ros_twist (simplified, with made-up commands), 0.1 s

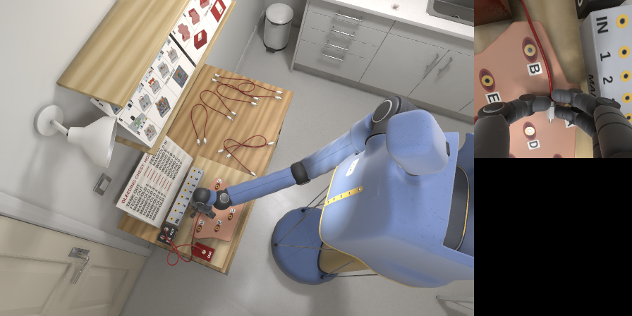R 689 181 873, 7 4 -100, 96 -27 6, 2, tips 0 -15 157, 15 7 159, -15 13 159. Base. Camera 389 439 2438, 14 -35 -93, -93 -37 0

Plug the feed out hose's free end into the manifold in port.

twist: {linear: {x: 0.001, y: 0.001, z: 0.032}, angular: {x: 0.00, y: 0.00, z: 0.00}}
gripper: {position: 0.000}
thumb: {thumb_x: 0.000, thumb_y: 0.011, thumb_z: -0.007}
index: {index_x: 0.000, index_y: -0.011, index_z: 0.003}
middle: {middle_x: 0.000, middle_y: 0.000, middle_z: 0.000}
cmd_vel: {linear: {x: 0.000, y: 0.000}, angular: {z: 0.00}}
